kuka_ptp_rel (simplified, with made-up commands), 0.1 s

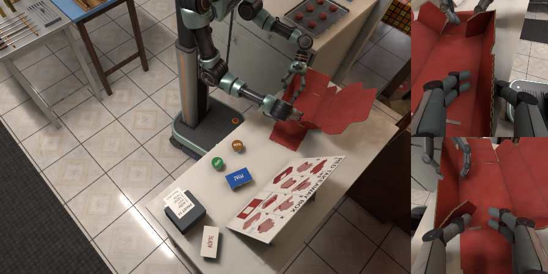R joints 10 -1 82 40 -86 -2, 494 -83 894, 9 64 -76, 99 -2 11, 30, tips 0 -24 145, 12 23 146, -12 23 147. L joints -5 -4 90 43 -74 -3, 435 54 862, 22 -69 -69, -98 -16 -15, 32, tips 0 25 145, 12 -24 146, -12 -24 146. Torso joints 852. Base. Camera 588 -953 2024, -27 41 -87, 83 56 1

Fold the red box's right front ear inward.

R: PTP_REL {A1 -1.15, A2 -0.81, A3 1.00, A4 -0.80, A5 0.14, A6 -0.06}
R: GRIP(30.0)
L: GRIP(35.2)
